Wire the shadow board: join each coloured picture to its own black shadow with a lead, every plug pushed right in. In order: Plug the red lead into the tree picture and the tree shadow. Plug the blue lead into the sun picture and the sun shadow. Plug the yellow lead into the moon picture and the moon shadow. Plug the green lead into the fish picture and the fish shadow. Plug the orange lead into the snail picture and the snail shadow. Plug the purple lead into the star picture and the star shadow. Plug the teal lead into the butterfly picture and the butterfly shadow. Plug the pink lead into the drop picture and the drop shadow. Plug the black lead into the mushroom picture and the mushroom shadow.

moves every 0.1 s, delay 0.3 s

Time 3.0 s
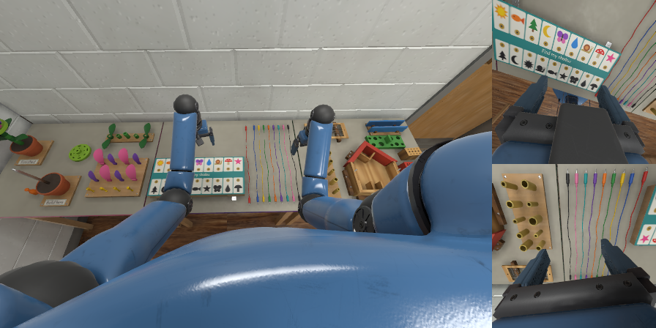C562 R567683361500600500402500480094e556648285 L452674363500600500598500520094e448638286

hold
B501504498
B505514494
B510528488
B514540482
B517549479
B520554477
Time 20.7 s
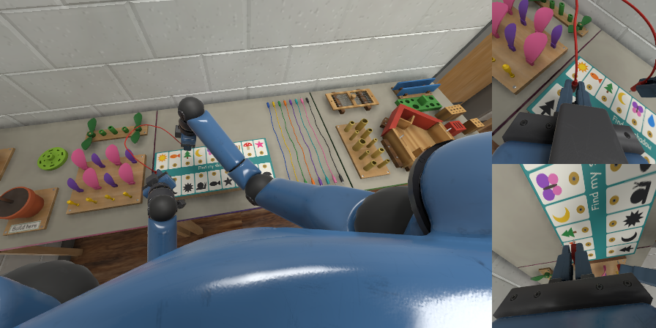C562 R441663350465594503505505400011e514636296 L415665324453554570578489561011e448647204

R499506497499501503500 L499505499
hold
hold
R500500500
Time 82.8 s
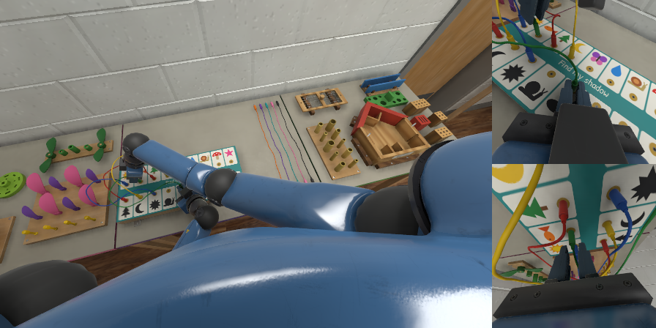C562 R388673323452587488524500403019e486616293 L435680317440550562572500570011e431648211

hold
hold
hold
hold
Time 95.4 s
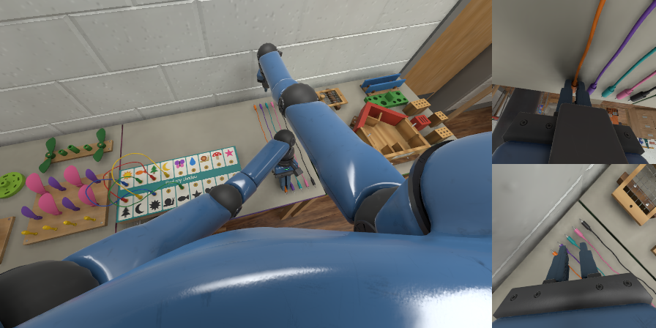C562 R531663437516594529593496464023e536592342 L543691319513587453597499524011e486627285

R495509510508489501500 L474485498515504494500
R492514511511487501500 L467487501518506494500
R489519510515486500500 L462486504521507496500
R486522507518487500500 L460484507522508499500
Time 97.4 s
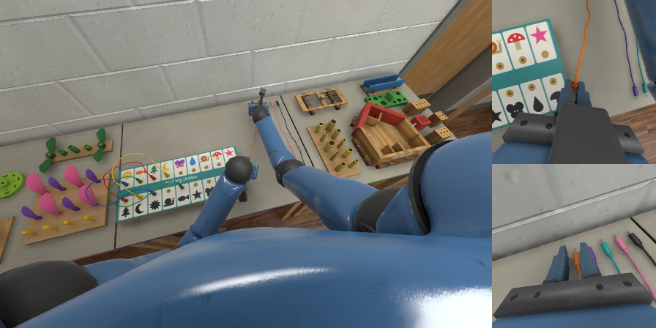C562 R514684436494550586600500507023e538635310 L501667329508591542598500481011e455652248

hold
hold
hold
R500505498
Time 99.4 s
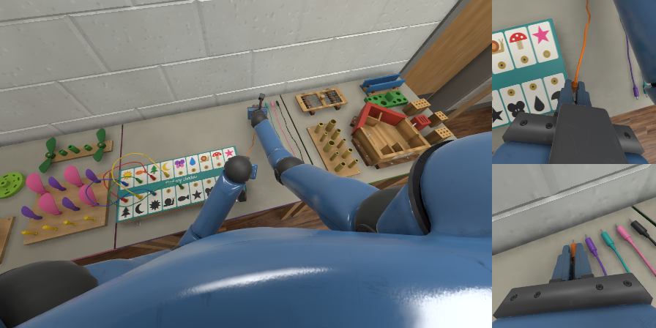C562 R514689435497551586600502502011e536634312 L500666329507591542599500483011e454652248

R487473489494523510500 L464485496501486500500
R485469486494526511500 L460484497502484499500
R484466483493528511500 L457484496503483499500
R484465479493528511500 L455484495504482500500
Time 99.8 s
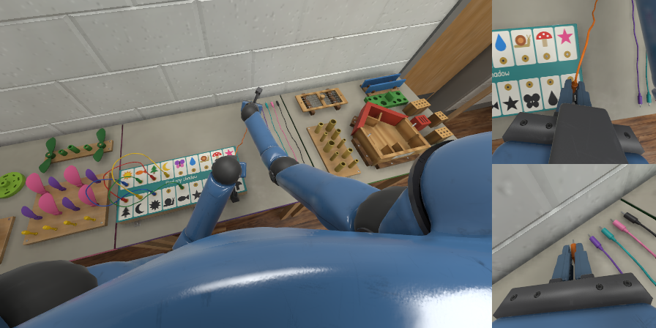C562 R510681432511558580596513477011e532633311 L488661327501590544600499499011e452652245

R484465476494528511500 L454484495504482500500
R483470473494528511500 L452485496505482500500
R482475470493528511500 L449485498505481501500
R479481467493527513500 L446488498504480502500
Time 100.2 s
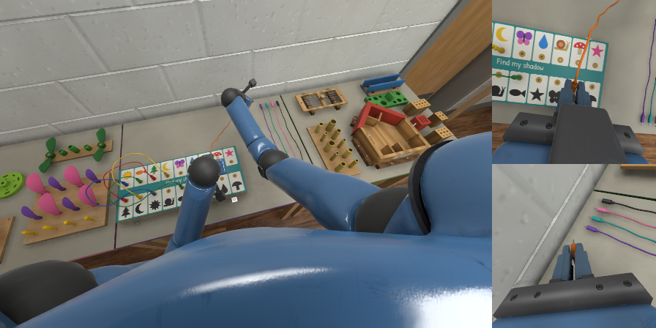C562 R503666424531569566575525439011e523627314 L469654326491587548597497525011e449653241

R477486465493525515500 L444492496503479504500
R472490460493522517500 L444499489500480506500
R467491456493519519500 L449505482498482507500
R461491452494516521500 L463508479497484507500
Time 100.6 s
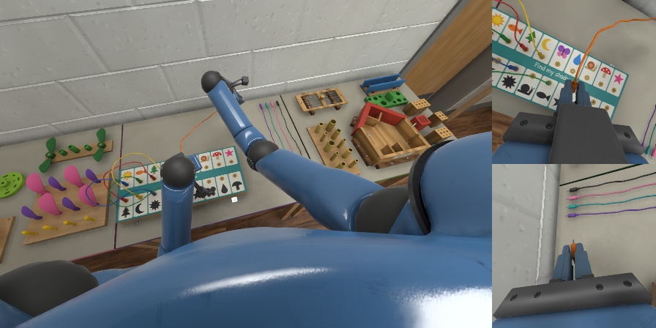C562 R496657412539579546544528415011e514620318 L449649325478584549588495548011e447653239

R458490451495512522500 L478507480498487506500
R459491451497506525500 L489505483502490508500
R462491451499500527500 L494503485506492511500
R469491448498496528500 L497508485508495512500
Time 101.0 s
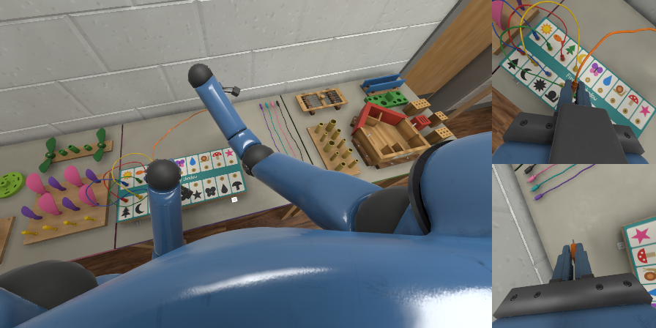C562 R479652390523594527505527404011e511621314 L427651317457582537569504572011e446653234

R474493444495493527500 L498514485509497512500
R482505442492491524500 L499521488509499511500
R488519443489490520500 L500526492509500509500
R494533453488492515500 L499528496509500506500
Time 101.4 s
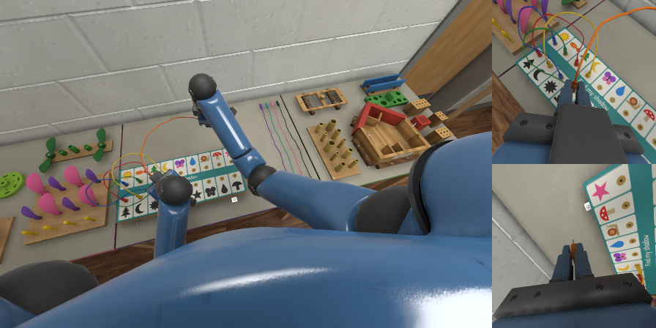C562 R463648368484596524495524403011e515632303 L424654310440570539560507580011e443652221

R498542466489494511500 L499527499508500504500
R500542477492496508500 L499522500506500503500
R501536485494497506500 L500517501504500503500
R501526493 L500512501503500502500
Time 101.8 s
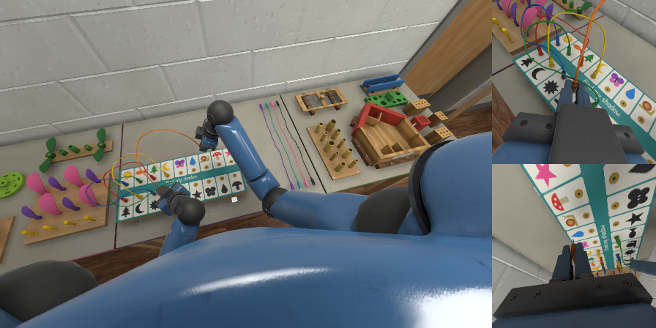C562 R459655348459591508502510401011e526643290 L423664307432557546559504581011e435647207

R501517498498499502500 L500507500503500501500
R500508500 L500503500
hold
hold
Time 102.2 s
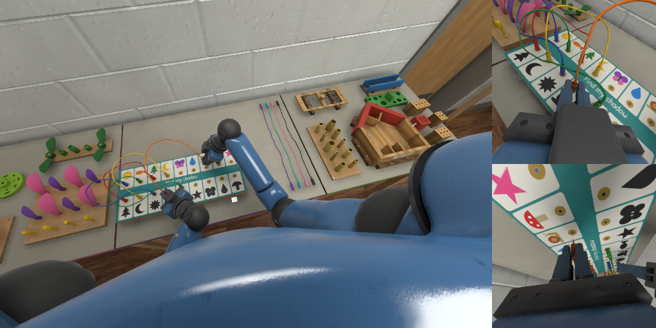C562 R459671340451587498506501400011e533648282 L423672307430551550559501581011e432646205

hold
hold
hold
hold
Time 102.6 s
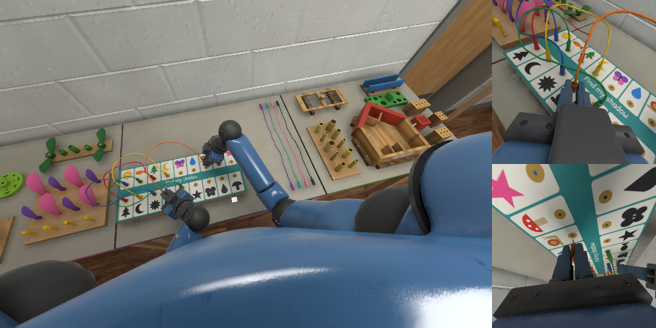C562 R459673340450587496507500400011e534648282 L423673307430550551559500581011e432646204

hold
hold
hold
hold
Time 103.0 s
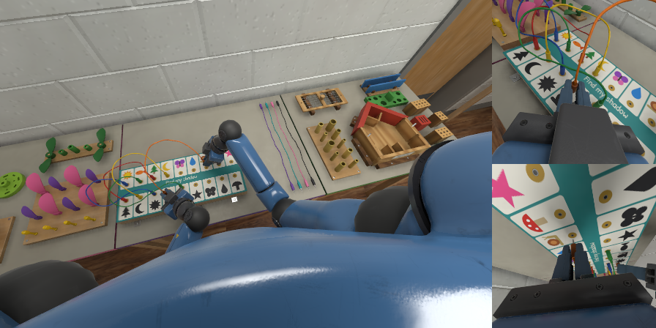C562 R459673340450587496507500400011e534648282 L423673307430550551559500581011e432646204

hold
hold
hold
R500503500 L499503501
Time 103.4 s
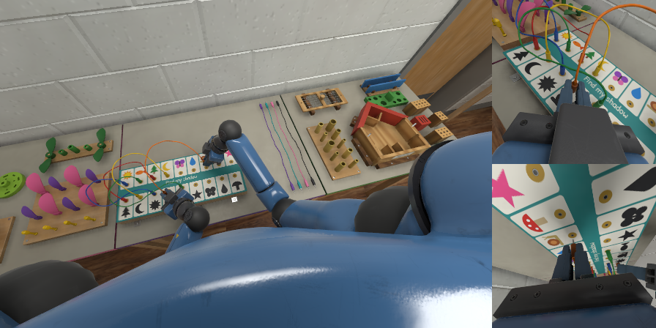C562 R459673340450587496507500400011e534648282 L423673307430550551559500581011e432646204

R500505500 L498505504
R501504500 L498503509
L497501512
L497500511
R500500500 L498500507
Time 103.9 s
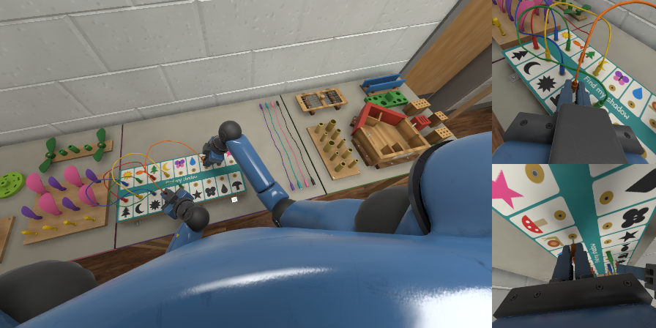C562 R459674340450587497507500400011e534648281 L423674308430550551559500581011e433646205

R500502500 L499502503
R500504500 L500505501
R500507499 L500507500
R500508499 L500507500499500499500
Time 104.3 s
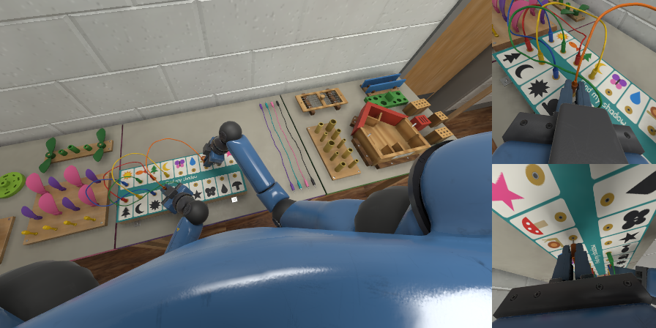C562 R459675340450587496507500400011e534648281 L421674312430550551558500581011e436648207

R500506500 L499505499
R500504500500500499500
hold
hold
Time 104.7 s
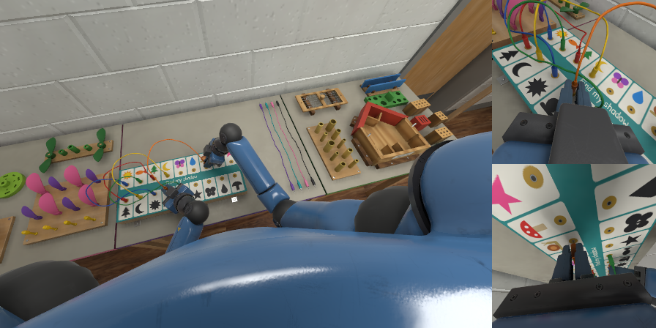C562 R459677340450586497507500400011e535648281 L421677313430550551559500581011e436648208

hold
hold
R500505499 L500504499
R500509499500500499500 L499507499
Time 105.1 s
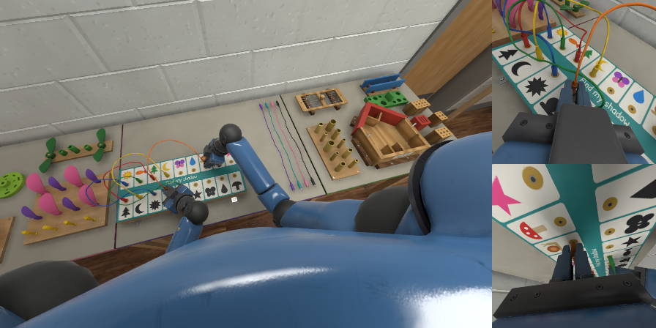C562 R459677340450587497507500400011e534648281 L421677313430550551559500581011e436648208

R500511499499499498500 L499509499498500499500
R500514499 L498510499
R501516498499500497500 L498510499
R500514498 L498510499497499498500
R500513498
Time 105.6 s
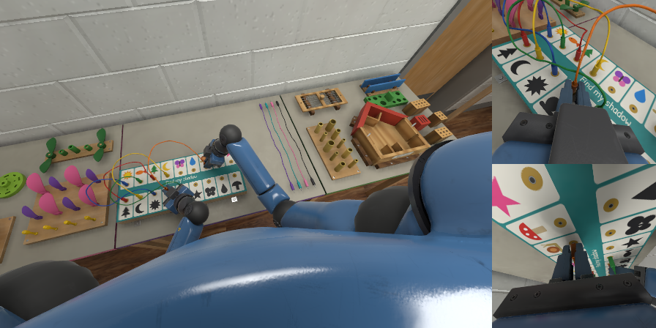C562 R459678341450586497507501400011e534648281 L421679313430550551559500581011e436648208

hold
hold
hold
hold
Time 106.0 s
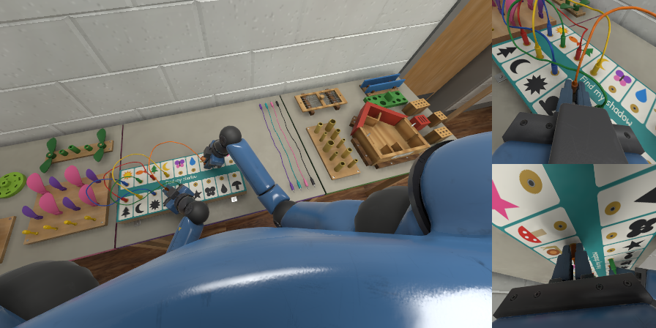C562 R458680341450586497507501400011e534649281 L421679314430550551559500581011e435648209

hold
hold
R501507499 L498505499498500499500
R501502500499500499500 L500502499499500500500
R501499500 L500499499500500500500
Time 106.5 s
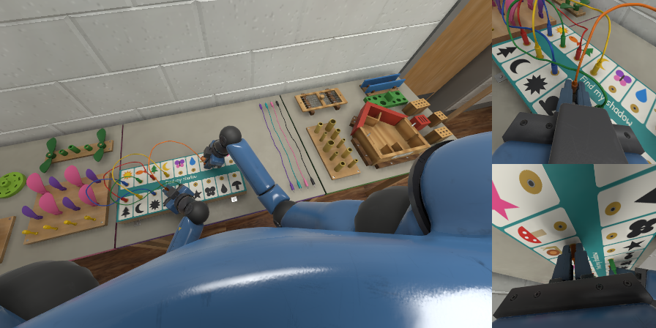C562 R458680341450586497507501400011e534649281 L421679313430550551558500581011e435648209

R501497500500500500500 L500498499
R500496500
L500497499
hold
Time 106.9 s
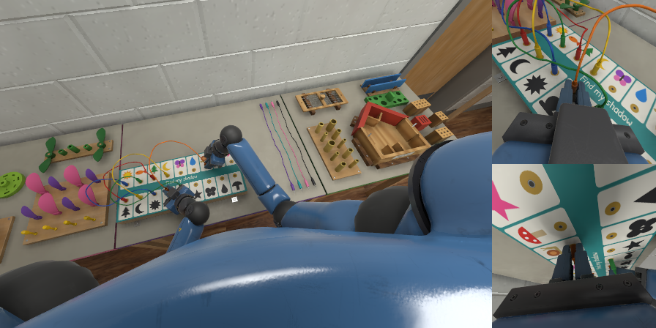C562 R460680340450587496507500400011e535648280 L422679312430550551559500581011e436648207

hold
hold
hold
hold
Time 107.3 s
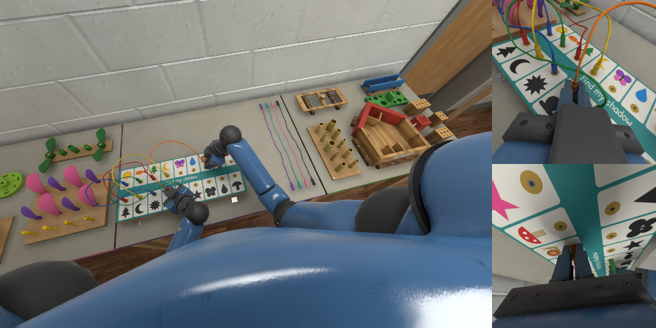C563 R460680340451587496507500400011e535648280 L422679312430551551559500581011e436648207

R501499499500500500500 L501499499500500500500
hold
hold
hold
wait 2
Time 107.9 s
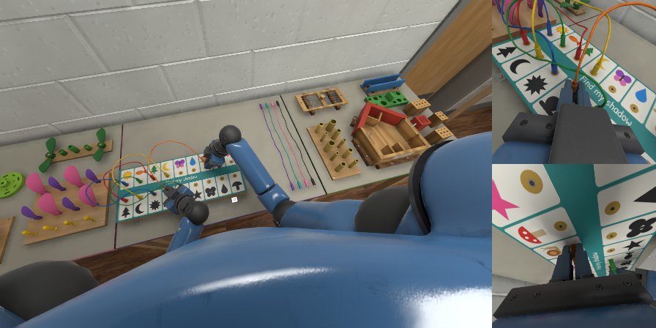C562 R459680340451587496507500400011e535648280 L422679312430551551559500581011e436648207

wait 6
R500499499500500500512 L500499500500500500512
hold
hold
hold
L501500499
hold
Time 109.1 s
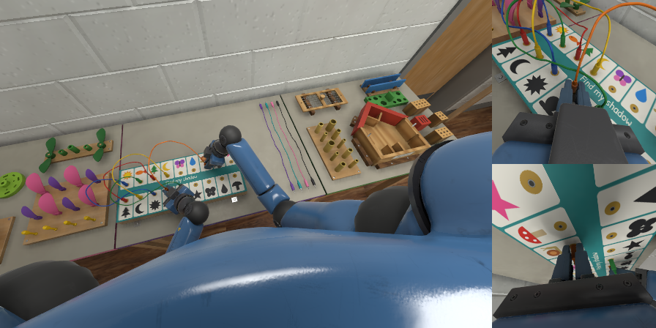C562 R459680340451587497507500400018e535648280 L422679313430551551559500581011e436648207

R501499501
R503492501500500501500 L503495497501500501500
R507482501 L507488494
R510474501 L512477492
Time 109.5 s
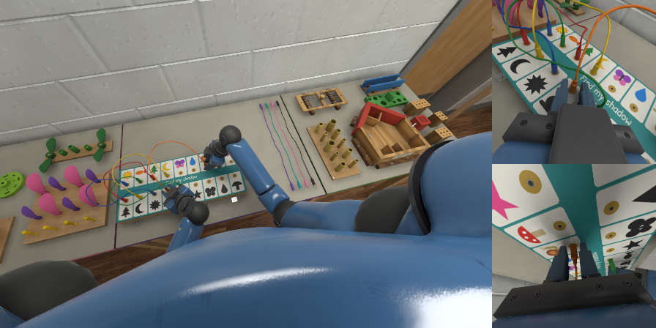C562 R459680340451587496507500400023e535648280 L422679313430551551559500581023e436648207

R512469502 L516468491
R514472512502497499500 L524473499505502503500
R514477524504494498500 L532484511510505506500
R517481535505492496500 L540491520511508505500
